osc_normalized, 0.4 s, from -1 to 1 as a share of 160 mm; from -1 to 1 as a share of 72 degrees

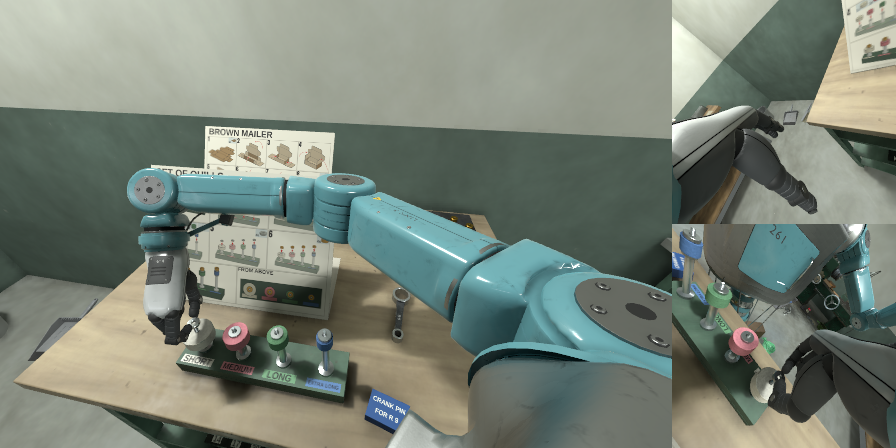R 499 -64 922, 0 0 -100, -75 66 0, 6, tips 18 32 107, 18 60 109, 7 45 62. L 516 235 1001, 0 0 -100, -100 0 0, 96, tips 15 12 123, 21 -106 124, 4 -106 125. Base. Head -46 36. Camera 157 -63 1309, 56 -58 -59, -72 -70 0

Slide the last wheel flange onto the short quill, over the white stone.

[-0.001, 0.010, -0.010, 0.002, 0.002, 0.000, 1.00, 0.000, 0.000, 0.000, 0.000, 0.000, 0.000, 0.000, 0.000, 0.000, 0.000, 0.000, 0.000, 0.000, 0.000, 0.000, -1.00, 0.000, 0.000, 0.000, 0.000, 0.000, 0.000, 0.000, 0.000, 0.000, 0.000, 0.000, 0.000, 0.000, 0.000]
